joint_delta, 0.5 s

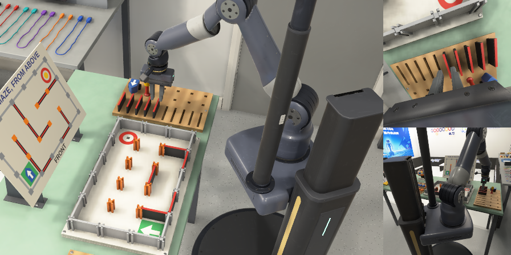R joints -43 46 82 1 53 -106, 419 333 72, -1 0 -100, 53 85 0, 20. Torso joints 507. Base. Camera -840 743 1168, 67 -30 -68, -35 -94 7

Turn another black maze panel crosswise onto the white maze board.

R501514500497484500500 B500500500
